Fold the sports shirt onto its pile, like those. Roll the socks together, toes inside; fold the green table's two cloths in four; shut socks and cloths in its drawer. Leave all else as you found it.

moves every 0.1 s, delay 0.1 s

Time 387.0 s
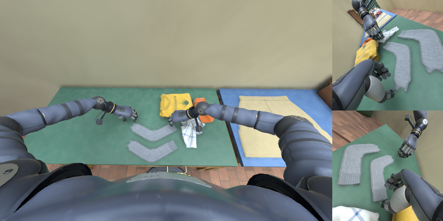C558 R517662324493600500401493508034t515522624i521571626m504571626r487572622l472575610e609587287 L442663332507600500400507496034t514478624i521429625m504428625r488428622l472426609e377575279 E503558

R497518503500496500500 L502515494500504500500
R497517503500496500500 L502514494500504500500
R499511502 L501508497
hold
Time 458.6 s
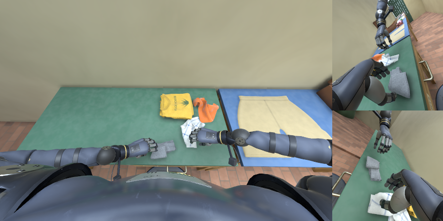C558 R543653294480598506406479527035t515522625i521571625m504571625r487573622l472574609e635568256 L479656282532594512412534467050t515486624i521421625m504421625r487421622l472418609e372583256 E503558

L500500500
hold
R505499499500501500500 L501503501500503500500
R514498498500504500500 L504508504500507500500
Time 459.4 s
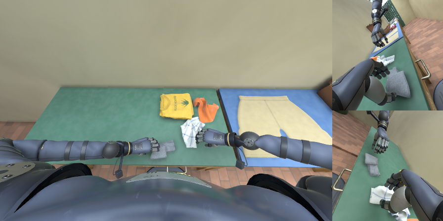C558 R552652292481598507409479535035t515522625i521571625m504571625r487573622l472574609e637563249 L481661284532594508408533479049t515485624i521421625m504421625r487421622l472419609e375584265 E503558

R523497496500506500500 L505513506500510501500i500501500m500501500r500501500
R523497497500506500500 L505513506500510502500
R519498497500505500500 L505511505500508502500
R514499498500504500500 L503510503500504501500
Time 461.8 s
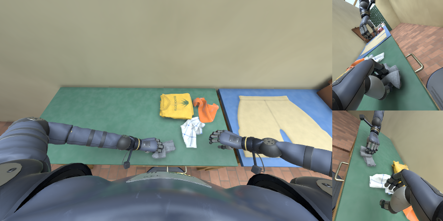C558 R568650291482598510415479548035t515522625i521571625m504571625r487573622l472574609e640554236 L487675287527596501404527495011t516461621i521437624m504435624r488436622l473434609e387587284 E503558

L501500500500500501500t500495499i500505500m500503500
L501501500500500502500t500494498i499506499m500503499r500502500l500502500
Lm500504500r500502500
L501500500t500493498i499506498r500502500l500502500
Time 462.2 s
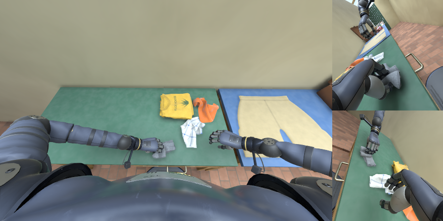C558 R568650291482598510415479548035t515522625i521571625m504571625r487573622l472574609e640554236 L487675287525597501403525495009t516461621i521438624m504436624r488439622l473437609e388587286 E503558

L501500500500500501500
L502500500i500507498m501504499r500502500l500502500
Lt500492498
hold
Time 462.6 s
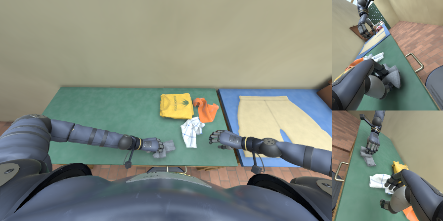C558 R568650291482598510415479548035t515522625i521571625m504571625r487573622l472574609e640554236 L488675287524597501403525495008t516461622i520438624m504438625r488441622l472439609e389586287 E503558

Li500507498m500504499r500501500l500501500
Lt500491497r500501500
Li500508498l500501500
Lr500501500
L501499501500500501500m500504499r500501500l500501500
L503494501500500507500t500490497
L504488500499500513500i500508498r500501500
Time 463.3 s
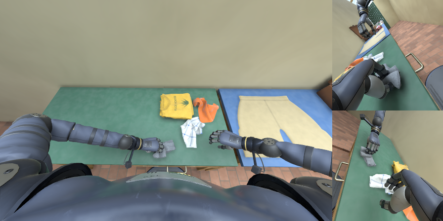C558 R568650291482598510415479548035t515522625i521571625m504571625r487573622l472574609e640554236 L488674287523597501403523495007t516461622i521439625m504439625r487443622l472441609e389586288 E503558

L504485501499500516500m500505498r500501500l500501500e528470544
L504485501499500517500i499509498e533470543
L504486501499500516500t500489496m500505498r500502500l500501500
L504488500499501514500i499509497l500501500e530480527
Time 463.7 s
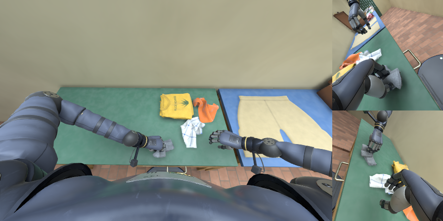C558 R568650290482598510415479548035t515522625i521571625m504571625r487573622l472574609e640554236 L488668287500600500400500494007t516462623i521439625m504440625r487444622l472442609e399576303 E503558

L504489501500501513500t501488495i500509497m501505498l500501500e526486520
L505490501499500513500e524490516
L505490501499500513500e523493513
L506489501500500512500e523493512
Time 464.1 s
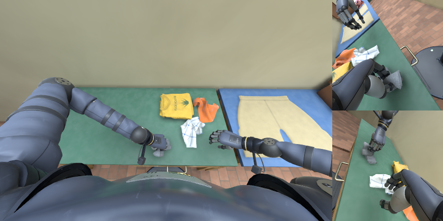C558 R568650291482598510415479548035t515522625i521571625m504571625r487573622l472574609e640554236 L490664288481598499402481495007t517462623i521440625m504441625r487445622l472443609e410569312 E503558

L509491501499499513500m500504499e526498511
L512492502499497514500t500487496
L513493502499497514500
L512493503499497513500
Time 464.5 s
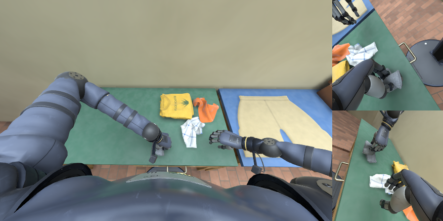C558 R568650291482598510415479548035t515522625i521571625m504571625r487573622l472574609e640554236 L493660288462593497408462493007t517462623i521440625m504441625r487445622l472443609e422568317 E503558

L508495502499498508500i499509497m500505498r500501500l500501500
L503498501500499503500t500486495
hold
hold
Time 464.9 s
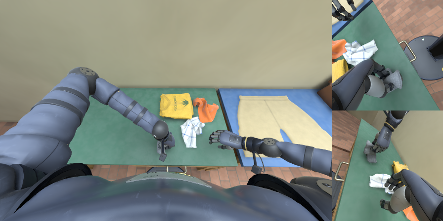C558 R568650291481598510415479548035t515522625i521571625m504571625r487573622l472574609e640554236 L495658289453588495412453491006t516462624i521440625m504441625r487446622l472444609e432565320 E503558

hold
hold
hold
L502503500500499504500
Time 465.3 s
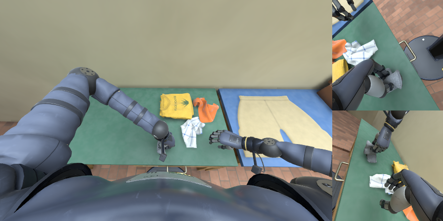C558 R568650291482598510415479548035t515522625i521571625m504571625r487573622l472574609e640554236 L495658289453588495412453491006t516462624i521440625m504441625r487446622l472444609e432566320 E503558

L504507502499498508500e516509500
L506508503499498509500e515515498
L506508503499498509500e512519496
L505509502499498510500e512523494
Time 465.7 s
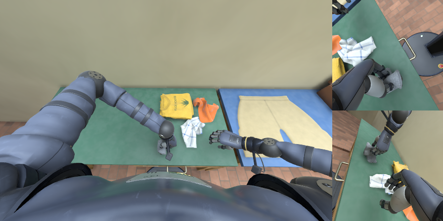C558 R568650291482598510415479548035t515522625i521571625m504571625r487573622l472574609e640554236 L496661290444583493418444490006t516462624i521440625m504441625r487446622l472444609e437569320 E503558

L505509502499497510500e512523493
L506508502499498509500e513518494
L507507502499499508500e515514495
L507508502499499507500
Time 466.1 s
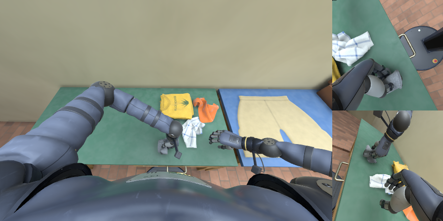C558 R568650291482598510415479548035t515522625i521571625m504571625r487573622l472574609e640554236 L498664290434574489427433488006t516462624i521440625m504441625r487446622l472444609e442578317 E503558

L507508502499498507500
L506507502499498508500
L506507503499499508500
L507507502499499507500
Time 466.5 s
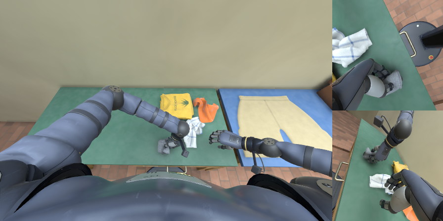C558 R568650291482598510415479548035t515522625i521571625m504571625r487573622l472574609e640554236 L501667291426566486435425488006t516462624i521440625m504442625r487446622l472444609e450582316 E503558

L508506502499499506500e515510493
L509505503499499505500e513513492
L508505502499499505500e512512492
L505503501
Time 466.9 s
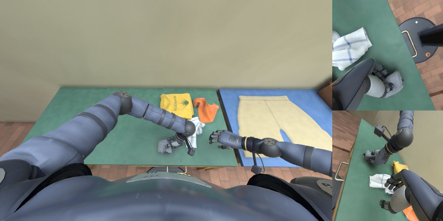C558 R568650291482598510415479548035t515522625i521571625m504571625r487573622l472574609e640554236 L504669292421559484442419488006t516462624i521440625m504442625r487446622l472444609e457586313 E503558

hold
hold
hold
L501499500501500496500t500488496i500508498m500504499
L503498501501499493500t500496498i500503499m500500499r500496500l500496500e486503500
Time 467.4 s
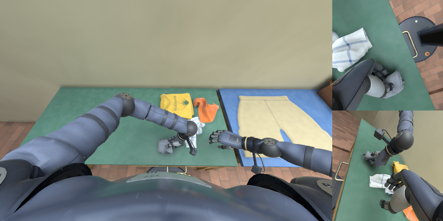C558 R568650291482598510415479548035t515522625i521571625m504571625r487573622l472574609e640554236 L505670292420558484444418488006t516462624i521440625m504442625r487446622l472444609e459588312 E503558

L503497501502499491500t499505500i500498500m500496500r500491500l501493500
L502497500502500491500t499507500i500497500m500496500l500493500
L503498500502500491500t499511501i500492500m500492501r500491500l500490500
L503498501502500491500i500494500m500495501r500495500l500494500
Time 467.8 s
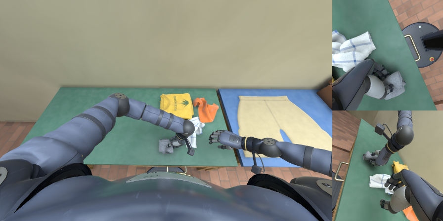C558 R568650291482598510415479548035t515522625i521571625m504571625r487573622l472574609e640554236 L507669293427567485434426486013t516467624i521439625m504438625r487439622l473438609e453588312 E503558

L503498501502500491500t500507500i500493500m500494500r500493500l500492500
L503497500502500490500t500503500i500497500m500497500r500496500l500496500
L502498500502500490500t500504500i500496500m500495500r500494500l500494500
L502498501502500491500i500497500
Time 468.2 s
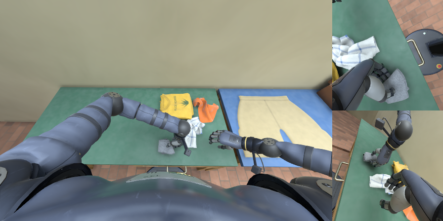C558 R568650291481598510415479548035t515522625i521571625m504571625r487573622l472574609e640554236 L508669293437577487425436484029t515476624i521431625m504432625r487431622l472429609e447588313 E503558

L503497501502500490500t500504500i500496500m500496500r500496500l500496500
L503495500502500488500t500503500i500497500m500497500r500497500l500497500
L503495500502500487500t500503500i500497500m500497500r500497500l500497500
L503495501503500487500t500504500i500497500m500497500r500497500l500496500
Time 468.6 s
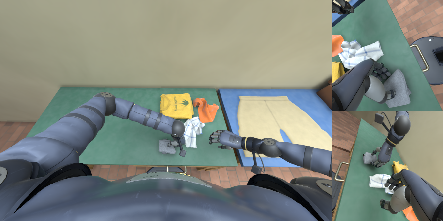C558 R568650291482598510415479548035t515522625i521571625m504571625r487573622l472574609e640554236 L510668293450586490416449482037t515479624i521427625m504427625r487427622l472425609e439588313 E503558

L503495501503500487500i500497500m500497500r500497500
L502494500502500486500
L499490499503500485500
L495484499504500484500
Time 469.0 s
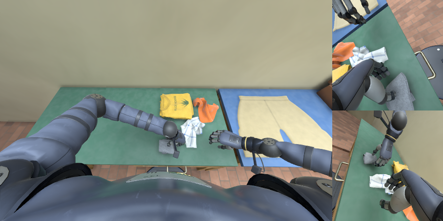C558 R568650291482598510415479548035t515522625i521571625m504571625r487573622l472574609e640554236 L512666294468595493407467481044t515483624i521424625m504423626r487423622l472421609e430589311 E503558

L493480499503500483500
L490480499503500483500e461496487
L481485501503498487500
L472491504503495490500
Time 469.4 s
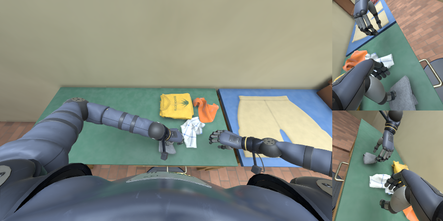C558 R568650291482598510415479548035t515522625i521571625m504571625r487573622l472574609e640554236 L511658294492600498402492480045t515483624i521423625m504423626r487423622l472421609e414588306 E503558

L467493505503494492500
L466494505502495492500
L466494505502495492500
L466494506502494492500
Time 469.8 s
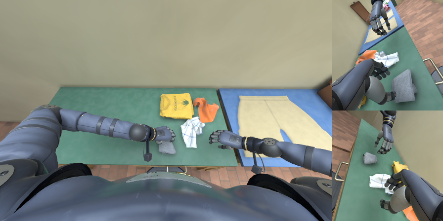C558 R568650291482598510415479548035t515522625i521571625m504571625r487573622l472574609e640554236 L498654296506600503404506472045t515483624i521423625m504423626r487423622l472421609e395585295 E503558

L466494506503494492500
L466494505503495492500
L466493505502495492500
L469494505502495493500
